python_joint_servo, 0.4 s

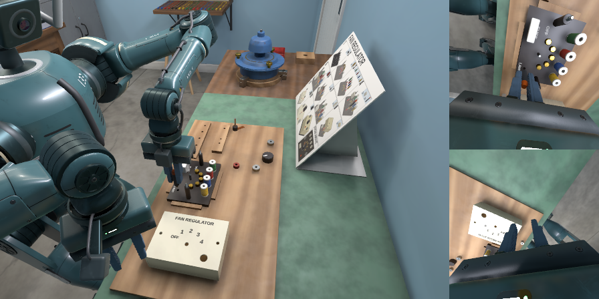R joints 131 62 -114 123 -67 90 -72, 353 -248 142, 0 0 -100, -77 -64 0, 30. L joints 108 16 -100 114 104 -78 5, 335 -2 69, 0 -2 -100, 100 0 0, 12. Torso joints 244. Base. Camera 560 -424 548, -17 74 -65, 98 20 -3
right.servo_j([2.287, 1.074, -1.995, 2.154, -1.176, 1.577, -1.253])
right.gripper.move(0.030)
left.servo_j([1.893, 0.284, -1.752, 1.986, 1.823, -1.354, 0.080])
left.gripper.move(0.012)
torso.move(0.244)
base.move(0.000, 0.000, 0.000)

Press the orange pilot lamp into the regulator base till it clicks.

left.servo_j([1.875, 0.282, -1.768, 1.990, 1.798, -1.340, 0.085])
left.gripper.move(0.000)
